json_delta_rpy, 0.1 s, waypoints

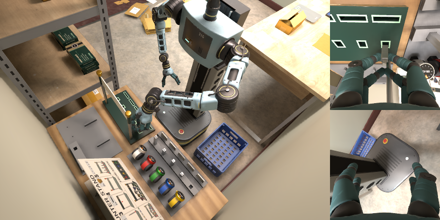R 63 -168 562, 6 61 -79, 63 -64 -45, 112, tips 19 -66 131, 19 66 131, -19 66 131, -19 -66 131. L 605 155 925, 42 -2 -91, 4 100 0, 8, tips 19 11 130, 19 -13 131, -19 -5 128, -19 5 128. Base. Camera 860 562 1880, -39 -36 -85, -78 62 9

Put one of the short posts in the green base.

{"right": {"position": {"x": -0.4, "y": 0.2, "z": 0.8}, "rotation": {"roll": -0.1, "pitch": 0.1, "yaw": 0.0}, "thumb": {"thumb_x": 0.0, "thumb_y": 0.2, "thumb_z": 0.1}, "index": {"index_x": 0.0, "index_y": -0.3, "index_z": 0.1}, "middle": {"middle_x": 0.0, "middle_y": -0.2, "middle_z": 0.1}, "ring": {"ring_x": 0.0, "ring_y": 0.2, "ring_z": 0.1}}, "left": {"position": {"x": 0.0, "y": 0.7, "z": -6.1}, "rotation": {"roll": -0.2, "pitch": -0.1, "yaw": -0.2}, "grip": 0.00, "thumb": {"thumb_x": -0.1, "thumb_y": -17.2, "thumb_z": -8.7}, "index": {"index_x": 0.0, "index_y": 29.4, "index_z": -16.8}, "middle": {"middle_x": 0.0, "middle_y": 20.7, "middle_z": -12.9}, "ring": {"ring_x": 0.0, "ring_y": -19.0, "ring_z": -12.0}}, "base": {"forward": 0.5, "left": 0.1, "turn_left": 0.0}}
